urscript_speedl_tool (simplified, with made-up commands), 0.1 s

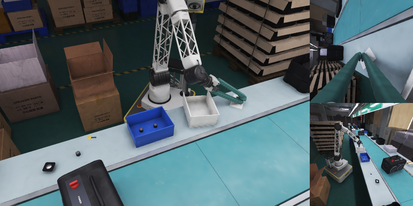R 542 938 1078, 80 57 17, -56 82 -13, 0. Camera 972, 0 67 74, 100 1 0

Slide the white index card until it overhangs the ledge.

speedl(in_tool([-0.105, 0.009, -0.017, 0.00, 0.00, 0.00]), a=5)
rq_move(254)
